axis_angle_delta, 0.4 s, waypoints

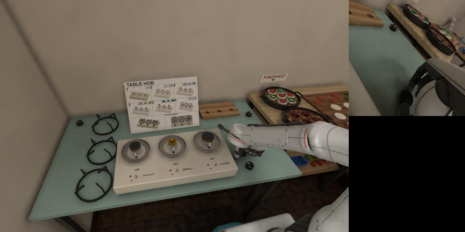R 478 -45 3, 0 -1 -100, 37 -93 1, 18, tips 24 38 154, 25 93 156, 9 62 99, -14 58 88, -30 57 79. Base. Camera 25 422 762, 73 -15 -67, -21 -98 0

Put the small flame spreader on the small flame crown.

position: 0.1 0.5 5.3; rotation: -0.07 -0.28 -0.96 1.6; gripper: 0.4; thumb: 0.1 0.5 -0.1; index: 0.1 -0.5 -0.1; middle: 0.0 0.0 -0.2; ring: 0.0 0.0 0.0; little: 0.1 0.0 -0.1
base: 0.0 0.0 0.0
